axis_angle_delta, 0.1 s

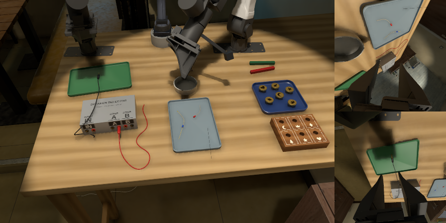R 213 -233 149, 12 -1 -99, -20 98 -4, 40. L 354 84 107, 59 -50 -63, 73 -2 69, 52. Camera 982 73 620, -68 -5 -73, -3 100 -5

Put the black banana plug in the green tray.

done
